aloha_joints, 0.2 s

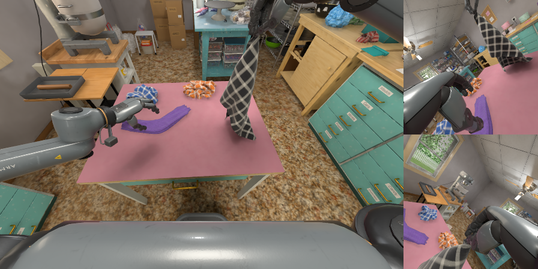R joints 64 88 -32 124 89 -52 26, 569 -151 561, 32 22 -92, 74 54 39, 0, tips 15 45 120, 24 55 124, 6 57 123, -13 52 121. L joints -29 101 2 135 1 -7 82, 478 205 305, 34 -24 -91, -75 51 -42, 62, tips 17 -8 123, 27 -86 124, 6 -86 125, -16 -86 121. Torso joints 635. Base. Head 0 54. Camera 122 0 696, 58 0 -81, 0 -100 0
[-0.509, 1.768, 0.032, 2.365, 0.018, -0.123, 1.439, 0.65, 0.017, -0.008, 0.123, 0.027, -0.086, 0.124, 0.006, -0.086, 0.125, -0.016, -0.086, 0.121, 1.113, 1.527, -0.556, 2.163, 1.559, -0.916, 0.450, 0.00, 0.015, 0.045, 0.120, 0.024, 0.055, 0.124, 0.006, 0.057, 0.123, -0.013, 0.052, 0.121, 0.635, 0.000, 0.000, 0.000, -0.001, 0.950]

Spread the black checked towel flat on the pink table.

[-0.504, 1.768, 0.028, 2.365, 0.018, -0.124, 1.439, 0.65, 0.017, -0.008, 0.123, 0.027, -0.087, 0.124, 0.006, -0.086, 0.125, -0.016, -0.086, 0.121, 1.134, 1.529, -0.543, 2.158, 1.560, -0.933, 0.469, 0.00, 0.021, 0.069, 0.108, 0.023, 0.038, 0.116, 0.006, 0.048, 0.119, -0.013, 0.051, 0.121, 0.635, 0.000, 0.000, 0.000, -0.001, 0.949]
